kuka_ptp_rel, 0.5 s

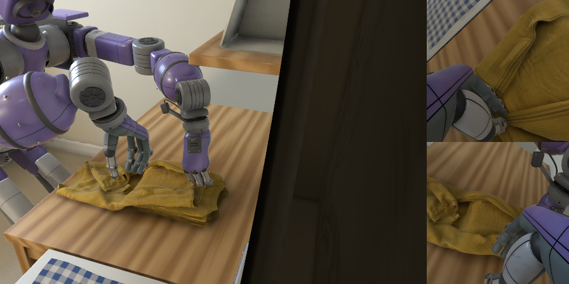R joints 112 45 -58 84 98 -95 -44, 551 -204 173, -3 -19 -98, 13 97 -20, 30, tips 15 24 124, 21 69 126, 4 69 125, -12 70 122. L joints 123 1 -94 45 91 -70 -35, 650 -22 67, 8 44 -90, -26 88 40, 0, tips 16 -43 122, 22 -57 126, 4 -54 125, -13 -57 122. Torso joints 325. Base. Camera 955 -708 592, -32 81 -49, 92 38 3

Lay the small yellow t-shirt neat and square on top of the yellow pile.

L: PTP_REL {A1 -2.01, A2 7.54, A3 3.35, A4 9.98, A5 -0.24, A6 7.29, A7 2.38}
L: GRIP(31.7)
L: SET_thumb({thumb_x 0.0, thumb_y 6.7, thumb_z 0.4})
L: SET_index({index_x -0.7, index_y -6.3, index_z -0.6})
L: SET_middle({middle_x -0.1, middle_y -3.5, middle_z -1.7})
L: SET_ring({ring_x 0.5, ring_y -5.1, ring_z -0.8})
